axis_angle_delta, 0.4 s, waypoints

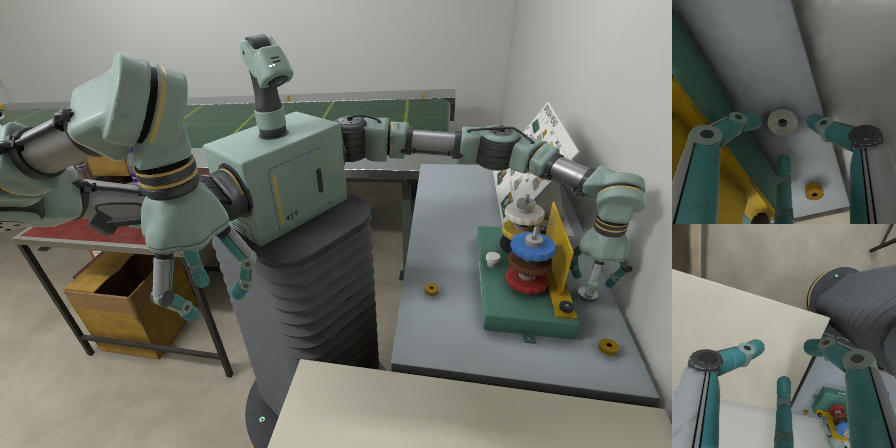R 380 -357 404, 0 0 -100, -34 94 0, 52, tips 0 -34 146, 30 17 146, -29 17 146. L 626 409 47, 0 0 -100, 75 66 0, 59, tips 0 38 147, 33 -19 146, -32 -19 146. Base. Camera 790 -479 736, -65 53 -54, 68 73 -10

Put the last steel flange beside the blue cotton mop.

right position: 0.0 0.0 0.0; gripper: 5.1; thumb: 0.0 0.1 0.0; index: 0.0 0.0 0.0; middle: 0.0 0.0 0.0
left position: 0.0 0.2 -2.1; rotation: -0.04 -1.00 0.05 0.1; gripper: 6.0; thumb: 0.0 0.0 0.0; index: 0.0 0.0 0.0; middle: 0.0 0.0 0.0
base: 0.0 0.0 0.0
